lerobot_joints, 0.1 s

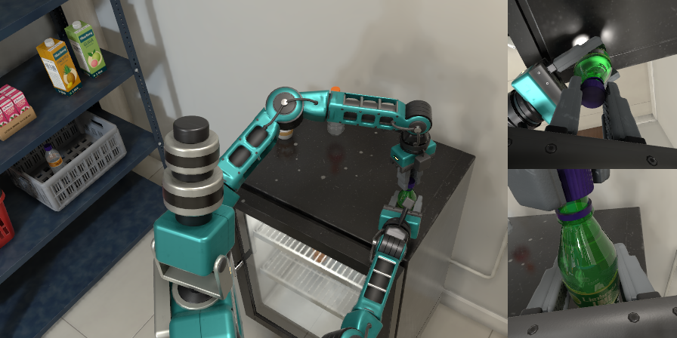R joints 61 -21 -70 40 -120 10 -10, 574 313 95, 51 83 -22, 86 -52 0, 49. L joints -59 147 49 64 -57 83 128, 564 299 185, 0 0 -100, 95 32 0, 26. Torso joints 205. Camera 159 -593 1230, 2 70 -71, 98 -14 -11
{"right_j1.pos": 61.4, "right_j2.pos": -21.3, "right_j3.pos": -69.6, "right_j4.pos": 39.7, "right_j5.pos": -120.3, "right_j6.pos": 10.5, "right_j7.pos": -10.4, "right_grip.pos": 52, "left_j1.pos": -58.8, "left_j2.pos": 146.8, "left_j3.pos": 49.1, "left_j4.pos": 63.8, "left_j5.pos": -57.1, "left_j6.pos": 83.1, "left_j7.pos": 127.6, "left_grip.pos": 28, "t1.pos": 205.0}

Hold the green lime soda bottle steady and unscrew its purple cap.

{"right_j1.pos": 61.5, "right_j2.pos": -21.5, "right_j3.pos": -69.3, "right_j4.pos": 39.8, "right_j5.pos": -120.8, "right_j6.pos": 10.9, "right_j7.pos": -10.1, "right_grip.pos": 46, "left_j1.pos": -58.5, "left_j2.pos": 146.8, "left_j3.pos": 49.3, "left_j4.pos": 63.8, "left_j5.pos": -57.0, "left_j6.pos": 83.6, "left_j7.pos": 140.7, "left_grip.pos": 17, "t1.pos": 204.1}
